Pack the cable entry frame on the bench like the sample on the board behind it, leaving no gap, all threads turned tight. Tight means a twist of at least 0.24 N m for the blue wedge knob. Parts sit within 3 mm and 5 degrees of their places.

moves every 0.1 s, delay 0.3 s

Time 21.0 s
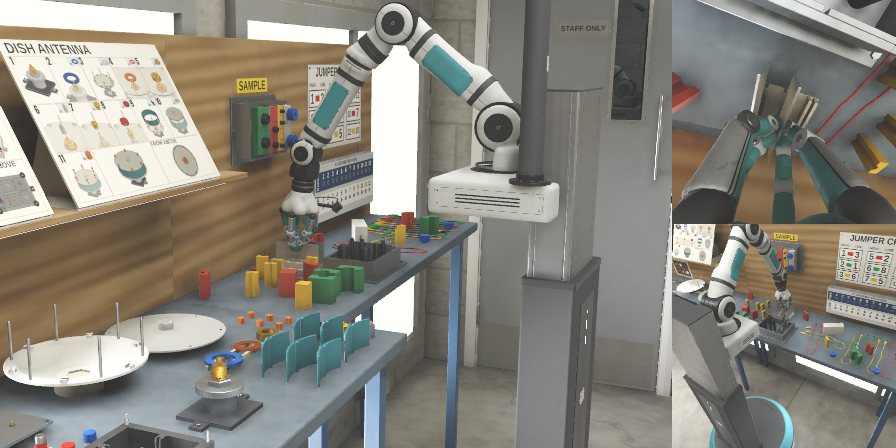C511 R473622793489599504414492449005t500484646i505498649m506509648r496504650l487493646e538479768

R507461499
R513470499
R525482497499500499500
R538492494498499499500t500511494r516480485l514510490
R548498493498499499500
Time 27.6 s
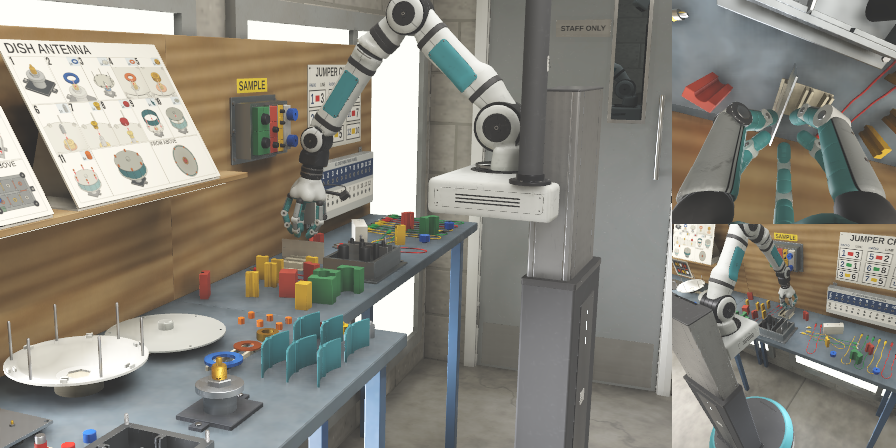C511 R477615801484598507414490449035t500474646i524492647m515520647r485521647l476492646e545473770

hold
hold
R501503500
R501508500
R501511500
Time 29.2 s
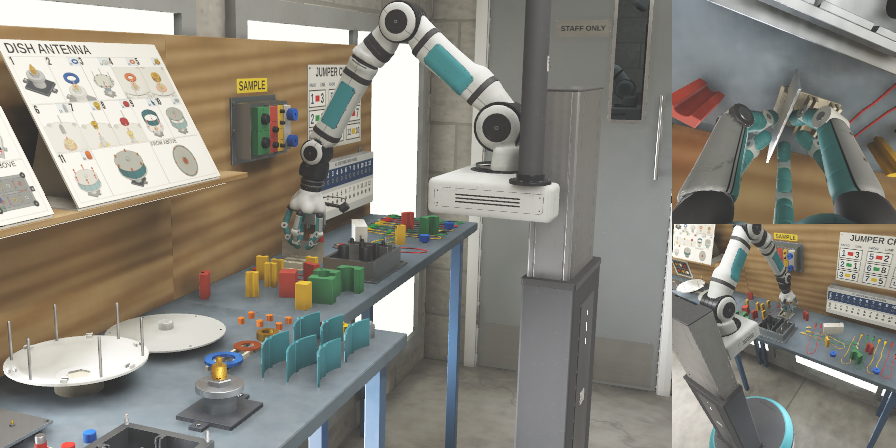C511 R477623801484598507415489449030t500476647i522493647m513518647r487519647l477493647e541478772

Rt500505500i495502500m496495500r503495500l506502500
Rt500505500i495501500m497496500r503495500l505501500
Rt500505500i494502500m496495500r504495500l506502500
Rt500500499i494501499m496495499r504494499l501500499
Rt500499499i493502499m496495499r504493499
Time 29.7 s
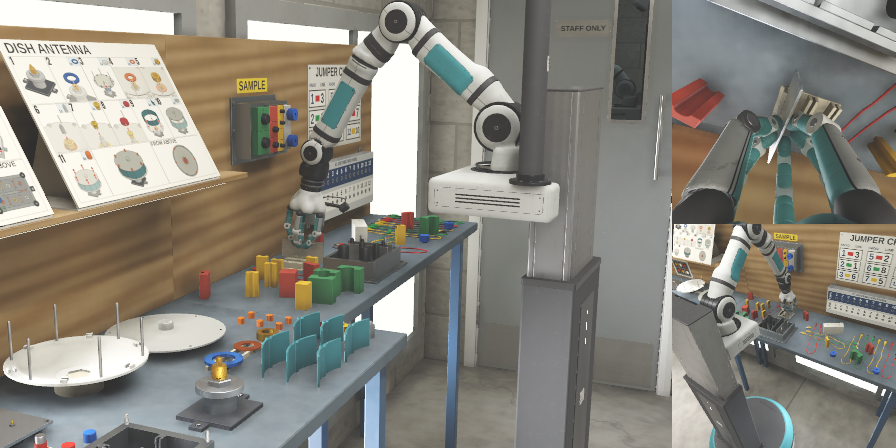C511 R477623801484598507415489449014t500484647i514496647m509512647r491512647l485495647e541478772

Ri491502501m495493501r505492501
Rr505493500
Rt500505498i491503496m495493496r506492495l506503497
Rt500510495i486505487m491488487r510486486l513506493
Rt500514492i480507482m487483482r513482481l519508488
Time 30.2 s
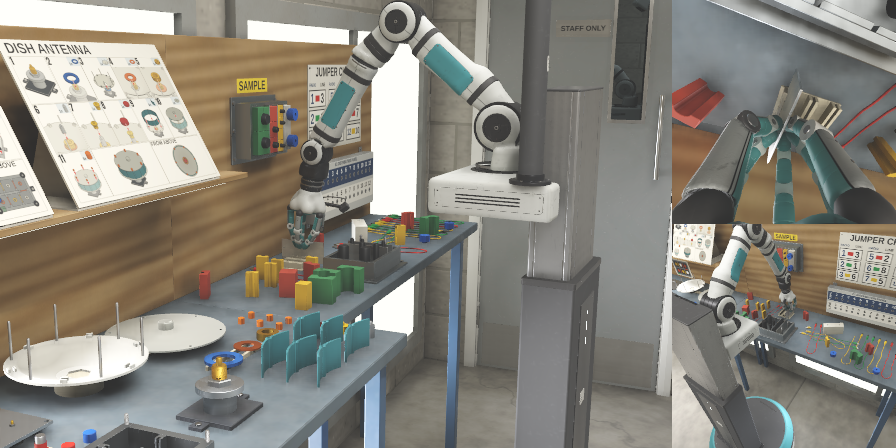C511 R477623801484598507415489449010t500483647i511496651m506509651r493509651l485494647e541478772

R501497501t500514492r513483482
R501487501t500513493r513483485l517508489
R501474500
R501463500
R503458500
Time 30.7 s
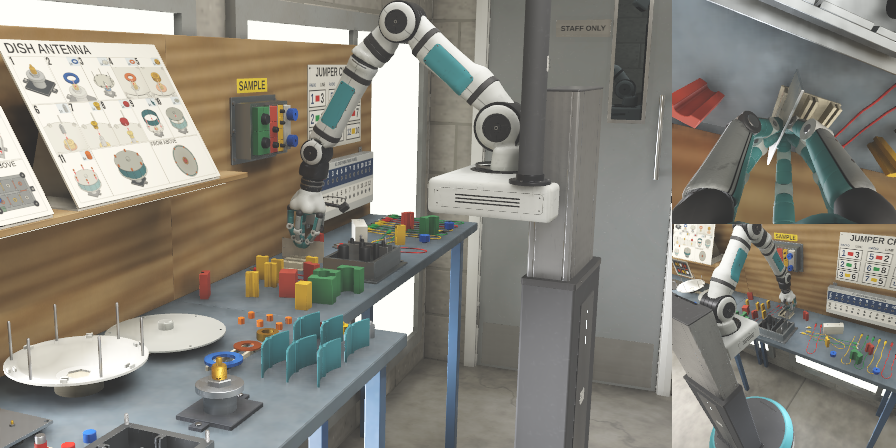C511 R477622801484598507415490449004t500486646i509497647m505507647r495507647l489494646e541478772

R506462498
R511470494
R521482486499500499500
R530492479498499499500
R539498474498499499500
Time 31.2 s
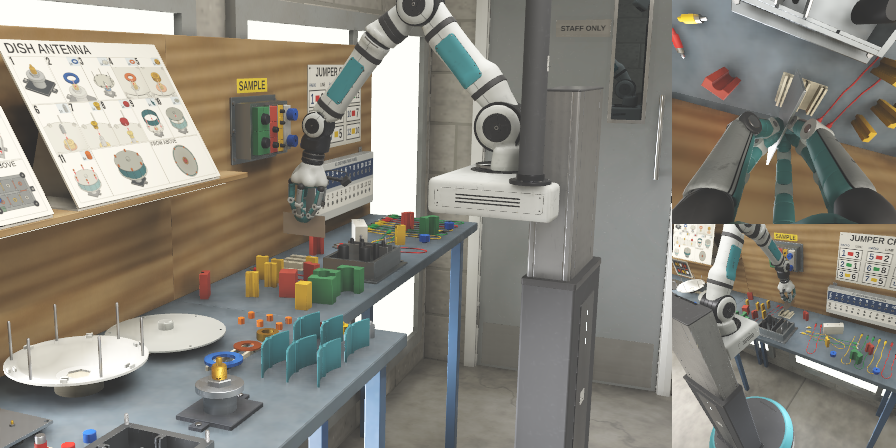C511 R478603800484598507415489449004t500487646i509497647m505507647r495507648l489494646e551468768

R545499471497499499500
R547499469496498499500
R545499470496498499500l515509490
R538499475
R531501480498500499500
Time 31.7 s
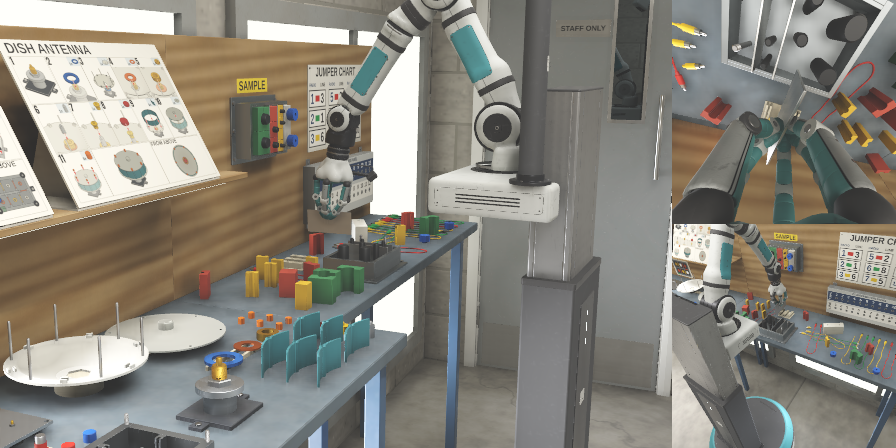C511 R497600787485599503415489448004t500487646i509497647m505507647r495507648l489494646e564460761

R520509487
R510517494
R504519499
R502516501
R501509501
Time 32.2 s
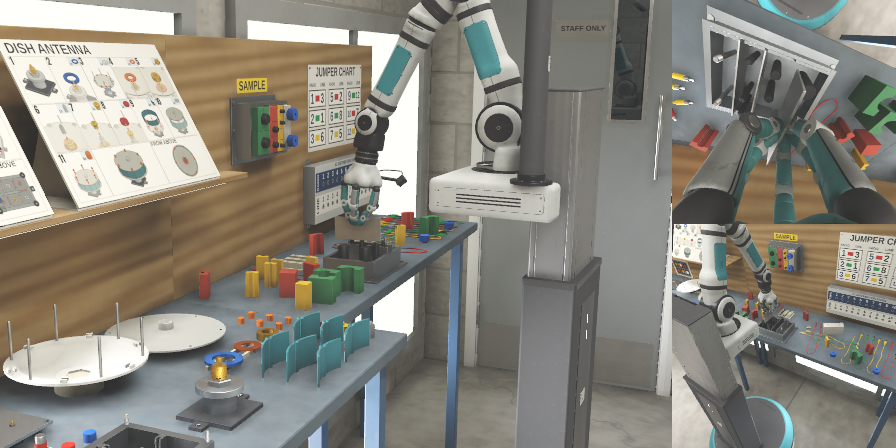C511 R514603776486599499416488448004t500487646i509497647m505507647r495507648l489495646e574455756

hold
hold
hold
hold
R502500501
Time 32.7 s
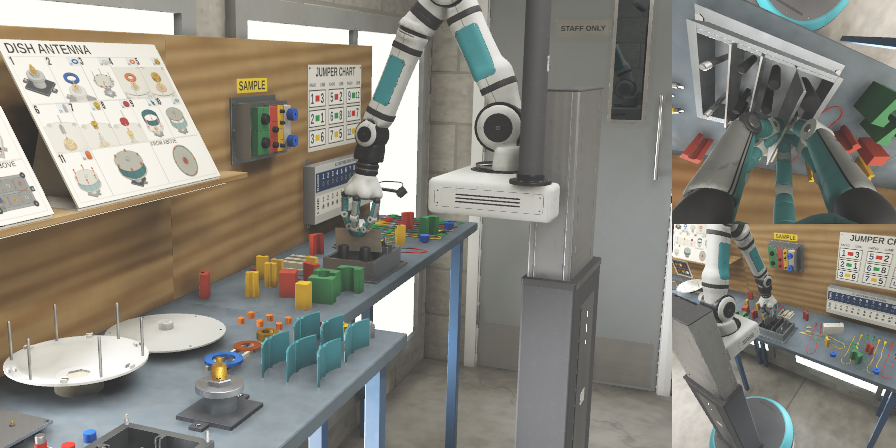C511 R514610776486599499416488448004t500487646i509497647m505507647r495507648l489495646e567458758

R503502502500500499500
R503502502
R502501501
R501501500
R501501499
R500500499
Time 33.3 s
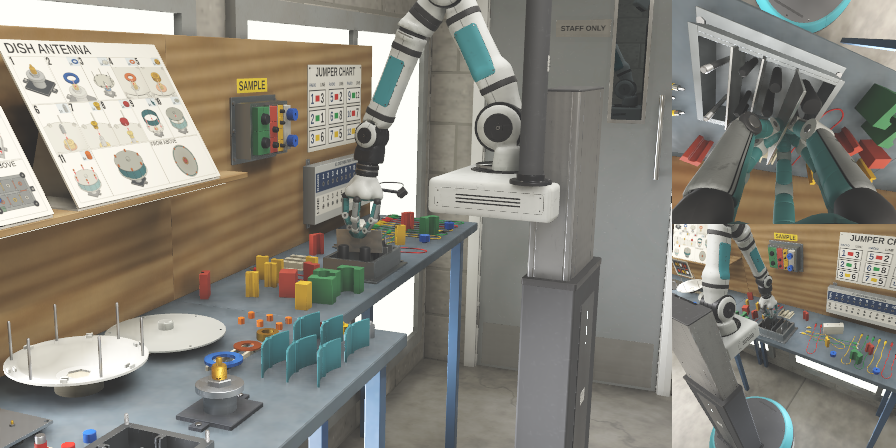C511 R514610776487599499416489448004t500487646i509497647m505507647r495507648l489495646e566458759

R500500499500500501500
R500501500501500502500
R501501501501500503500l515510491
R502500501501500503500
R503499501
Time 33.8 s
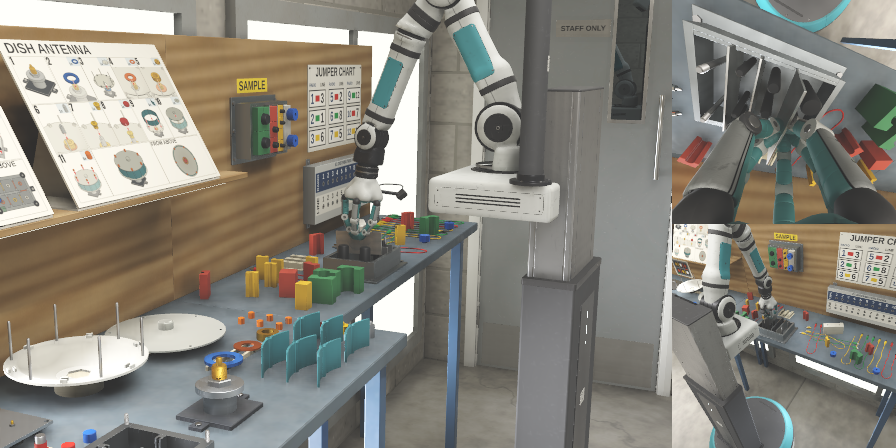C511 R514612776487599499416488448004t500487646i509497647m505507647r495507648l489495646e565459759

R503499501500500502500
R503500502
R503501500
R502501498501500500500
hold
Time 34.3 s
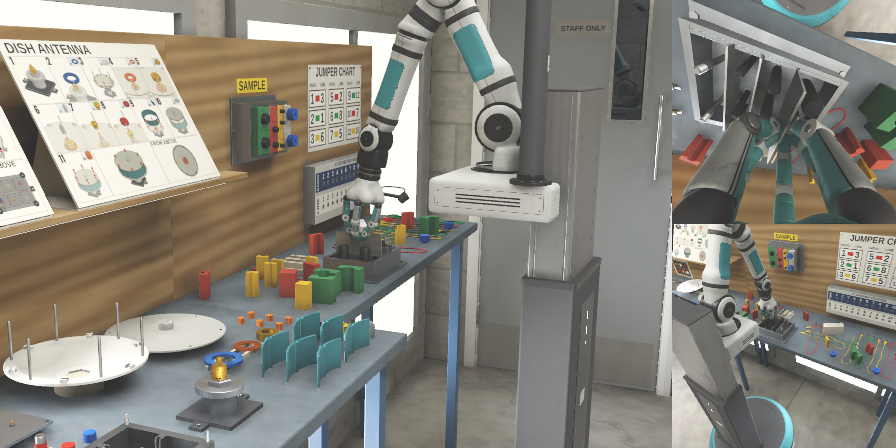C511 R514612776483598501416486447004t500487645i509497647m505507647r495507648l489495646e565458759

hold
hold
R502503501t500519488i471509477m482475477r518474476l524513481
R502508500t500518489i473509479m483477479r517476478l524512482
R501507500t500506497i490503494m494491494r506491494l509504495
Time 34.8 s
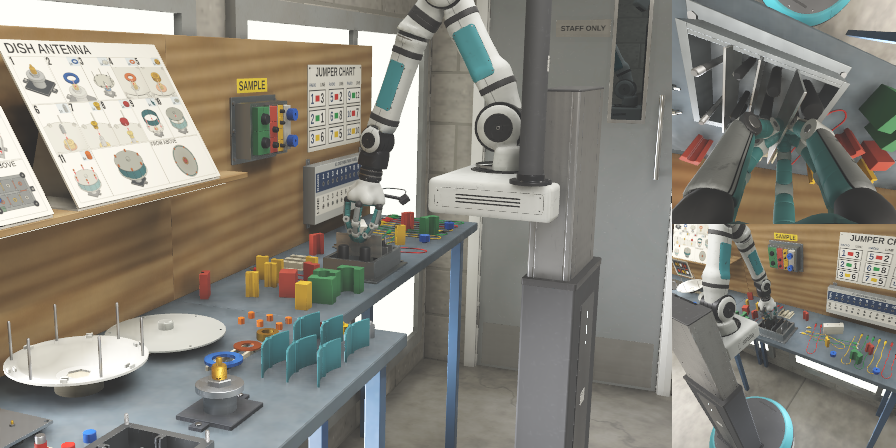C511 R514613776482598502416486447004t500487645i509497647m505507647r495507648l489495646e565459759

Rt500499500i500499500m501500500r499500500l499499500
Rt500498500i501499500m501501500r499501500
R502499500l499500500
Rt500500499i500500499m500500499r500500499l499501500
Rt500498499i501499499m500501499r499501499l498501499
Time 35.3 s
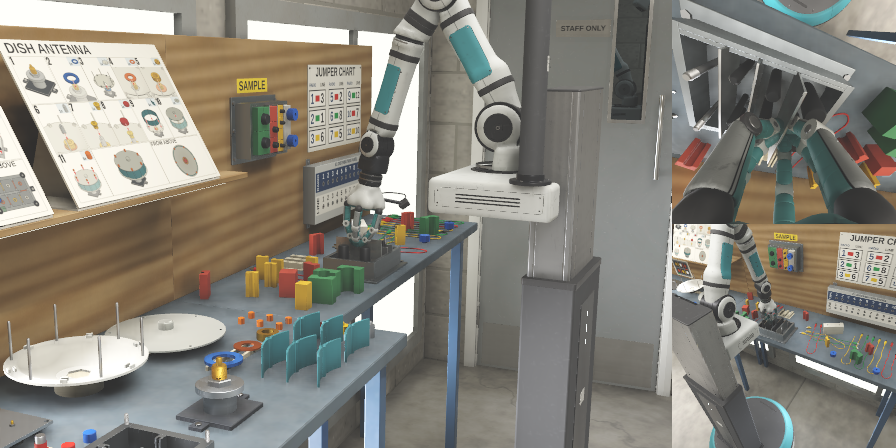C511 R514616776482598501416486447005t500487646i510498647m506508648r495508648l489495646e562460760

Rt500498500i503499499m501502499r499502499l498500500
R501497500i504499499m503504499r497504499l498500500
R499488499t500500501m502503499r498503499
R497478498t500501501l499501500
R494476496i501500500
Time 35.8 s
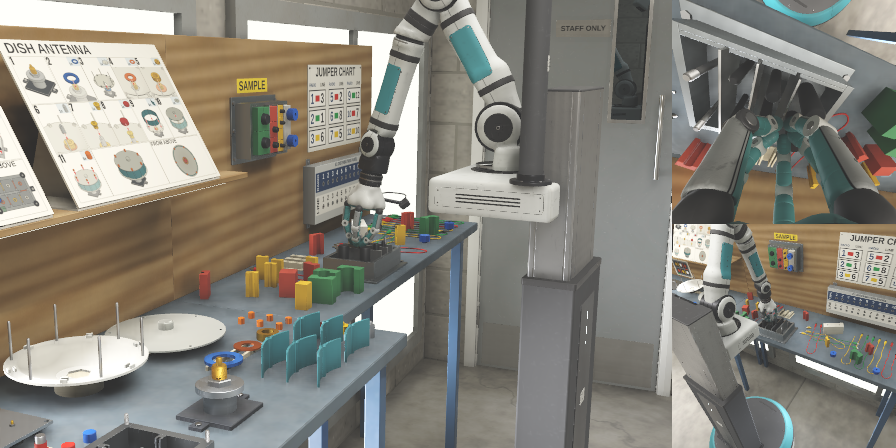C511 R514616776482598502416486447012t500484645i513496647m507510647r492510648l486494646e562460760

R492480495
R494488496
hold
hold
hold
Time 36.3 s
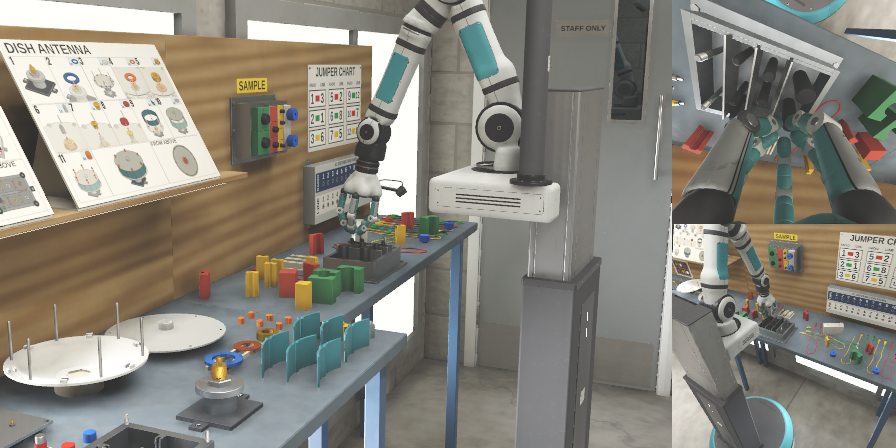C511 R512607774482598502416486447016t500484647i515495647m509513646r490513647l485495646e570456756

hold
Rt500499500l499500501
Rt500489504i513496505m506509504r494509504l487496505
Rt500465508i547485507m520528508r480528507l453485507
Rt500444504i572477498m534547504r469543505l428477498
Rt500443499i578474484m536549498r463551497l422474484
Rt500457493i554482481m528538493r472538493l446482481
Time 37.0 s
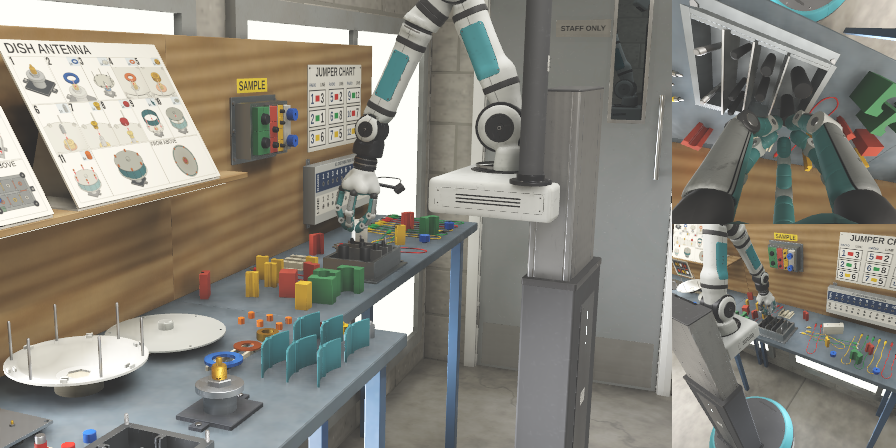C511 R511606773482598502416486447019t500482647i517495647m510514647r490514647l483495648e571456755

Rt500476493
Ri511496492l488496491
Ri505498496m502503498l490497492
Ri504499496l492497493
Rt500508500i507498494m499498500r501499500l494498495
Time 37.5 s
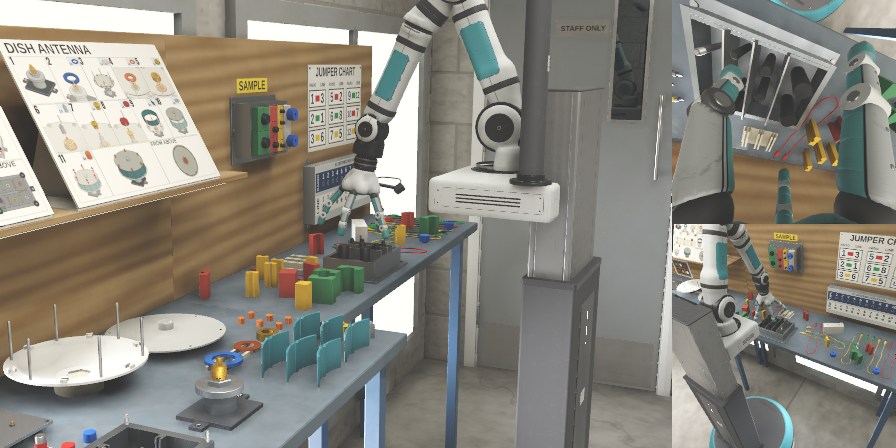C511 R511606773482598502416486447157t500413648i603467638m551570648r450569648l398467638e571456755

Rt500511501m497496500r503496500
R500499500t500513500m495493500r505493500
R499500500t500510500m494492500r506492500
R499500499500499500500m494491499r506491499
R498500498t500505500m494491500r506492500
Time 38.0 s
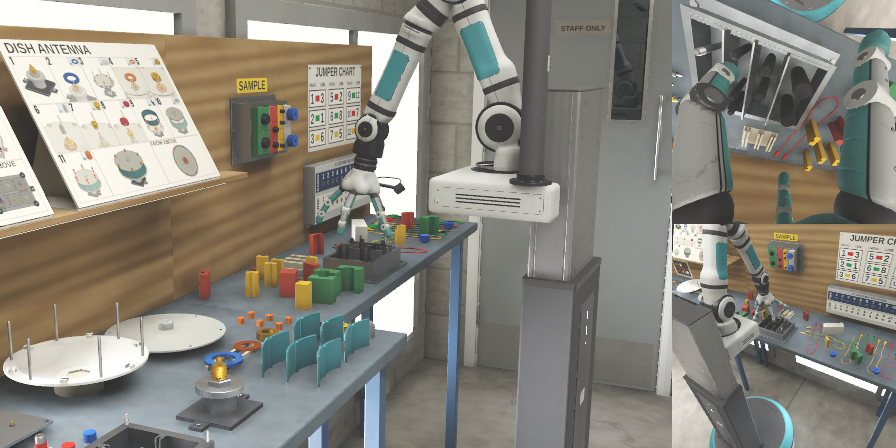C511 R511606773482598502416486447156t500416647i609464632m551571647r449571647l388463630e571456755

R497500498500498499500t500503500m494491500r506492500
R496501497t500504500m494491500r506491500
R495501497500498499500t500505500m493491500r507491500
R494501497500497499500t500507500m493491500r507491500
R494501496500497499500t500508500m493491500r507491500
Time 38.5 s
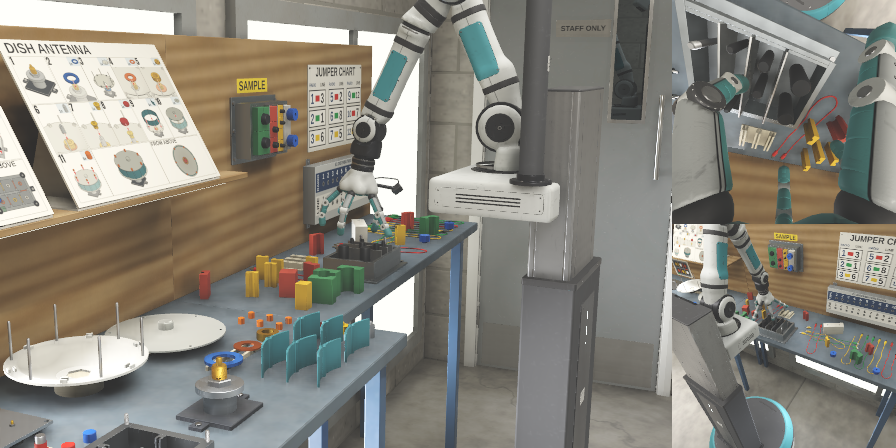C511 R509606773483599501417486446128t500428647i612464630m542558647r458558647l387463629e569456755

R493501495501496499500t500508500m493491500r507491500
R492501495501496499500t500508500m493491500r507491500
R493501496500496499500t500508500m493490500r507490500
R493501496500495498500t500508500m493490500r507490500
R493501495500495498500t500509500m493490500r507490500
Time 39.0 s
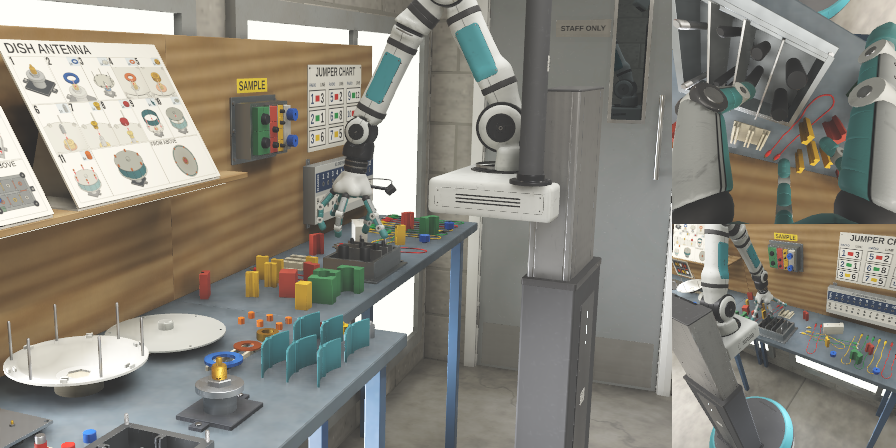C511 R505607770485599501420489441100t500437647i612464630m533545647r467545647l387463629e565458755

R493502495500495498500t500510500m493490500r507490500
R492501495501495498500t500511500m493490500r507490500
R492501495501495499500t500511500m493490500r507490500
R493501496500495499500t500511500m492490500r507490500
R493501496500495498500t500511500m492490500r507490500
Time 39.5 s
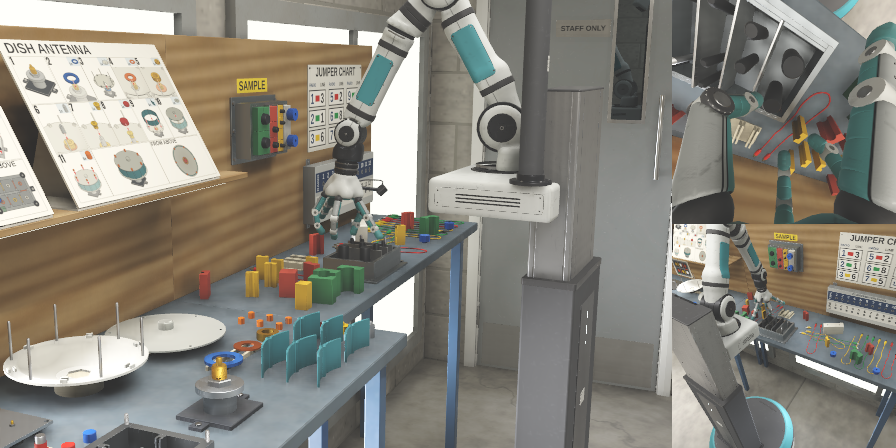C511 R501608767489599501425492434069t500450647i612464630m523531647r477531647l387463629e561460754

R492501495500495498500t500511499m496495499r504495499
R493502495500495498500t500512499m497495499r504495499
R493501496500495498500t500512499
R493501496500495498500t500507500m499499500r501499500
R492501495500495498500t500507496i499500501m494492496r506492496l501501501
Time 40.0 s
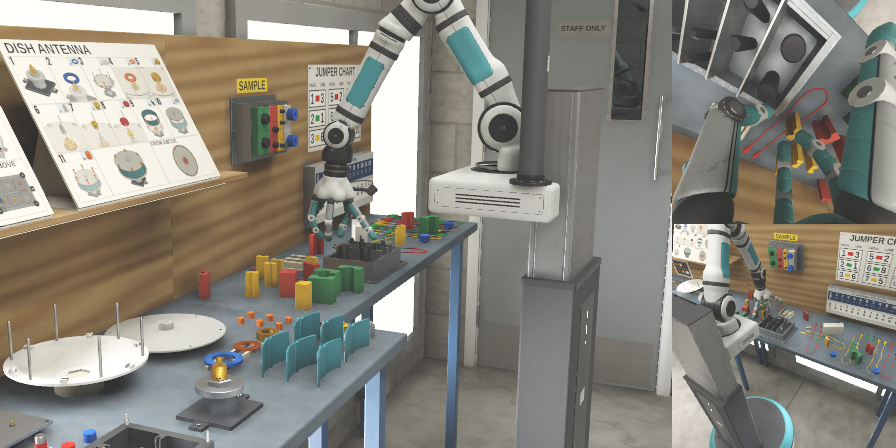C511 R496609764492600501432495427036t500467647i612464630m513518647r487518647l387463629e556462753

R492501495500495499500t500500501i501500499m499500500r500499500l500500499
R494501496500496499500t500502501l500500499
R494501496500496499500m502503502
R494501496500496499500t500502499m500499500r501499500l499500499
R495501497500497499500t500512493i499500501m494491494r507491494l501500501
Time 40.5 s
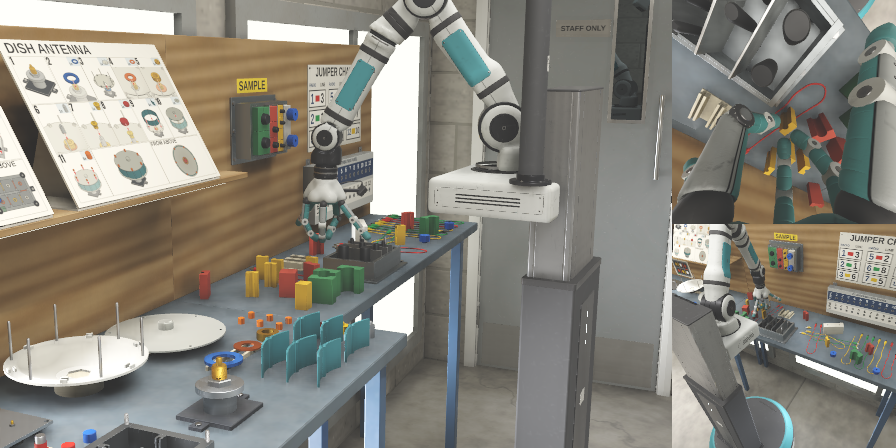C511 R491611762496600500439498421018t500480644i612464630m509512645r491513645l388464630e552465753

R496501497500498499500t500501500i502499498m501500500r500501500l500500501
R497500498500498499500t500499502
R497500498500498500500l499500500
R497500498r498503502
R497500498500499500500
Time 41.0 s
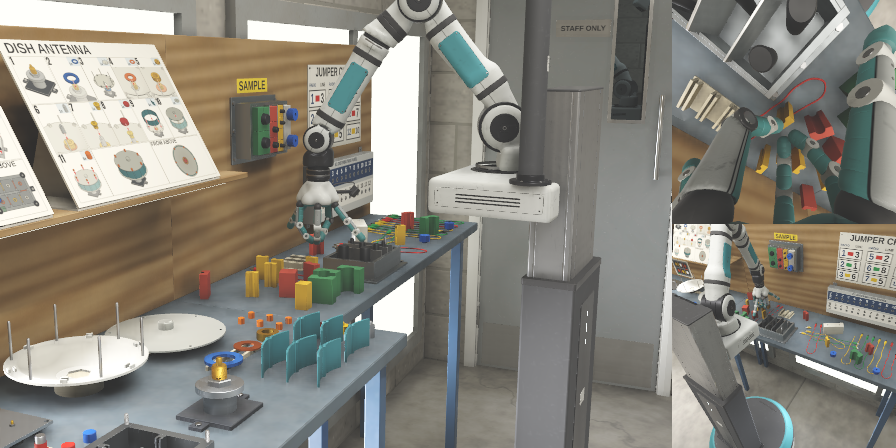C511 R488612759499600500444500417010t500486643i611464631m508510643r493510643l388463629e549467752

R498501498500499499500
R499502499500499499500
R498502499500499500500
R499502499
R500502499500499500500
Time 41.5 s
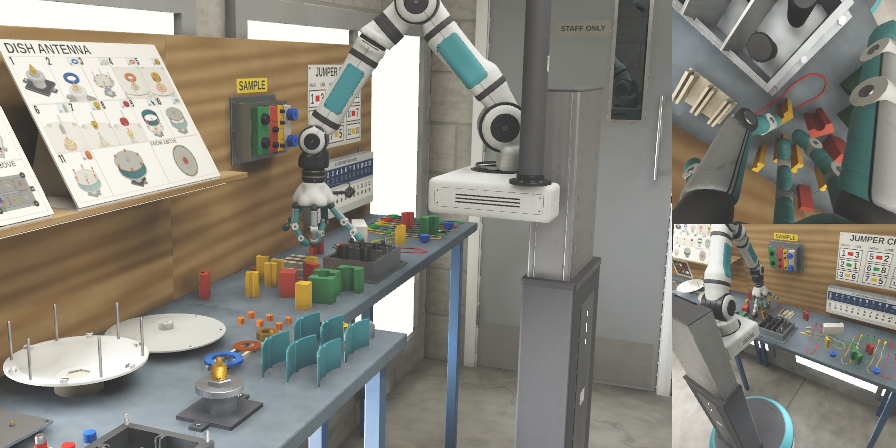C511 R485612758500600501446500416022t500481647i613463629m511515646r489515647l388464630e547468751

R500503500
R500503500
hold
R501500500
R502500501
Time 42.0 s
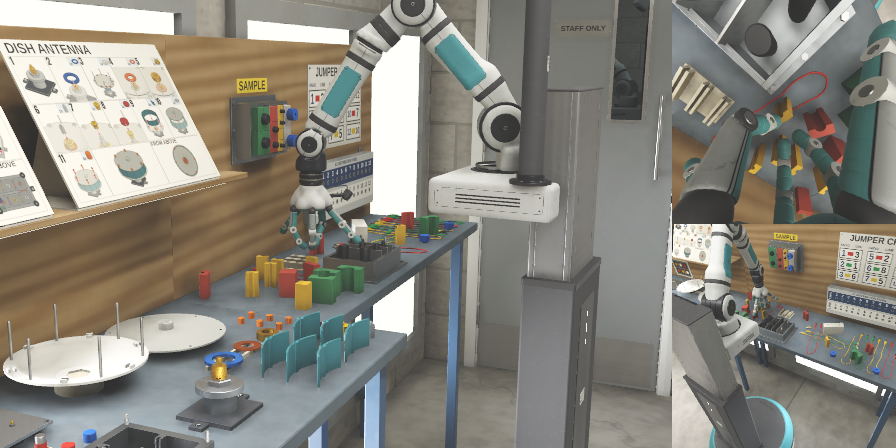C511 R484614757500600501448501415022t500481647i613463629m511515646r489516647l388464630e545470751

R502501501
R501504500
R501505500
hold
hold
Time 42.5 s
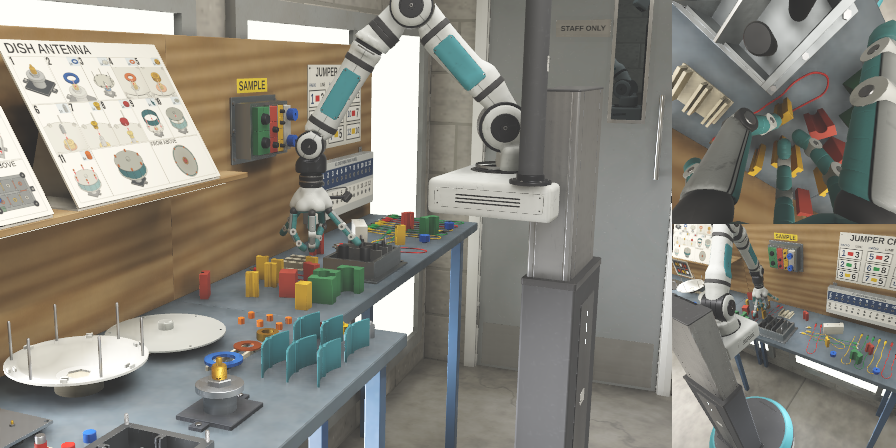C511 R484615758500600501448501415022t500481647i613463629m511515646r489516647l388464630e544470751

R502504501499500500500
R502510501
R501512501
R501510500t500502500m499499500r501498500
R501507500t500505500m497497500r503496500
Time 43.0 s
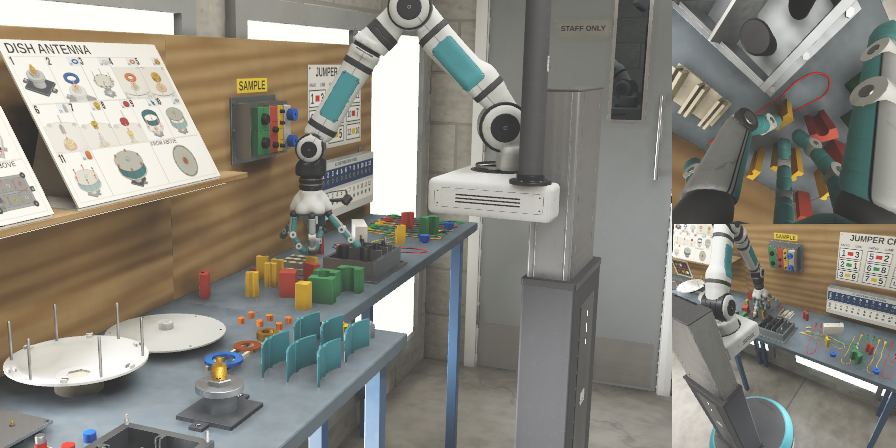C511 R484618757500600500448500415022t500481647i613463629m511515646r489516647l388464630e543471751

R501504500t500505500r503496500
Rt500505500m497496500r503495500
Rt500505500m497496500r503495500
Rt500501499m500499500r501499499
Rt500504497i498501501m499498498r502497497l501500500
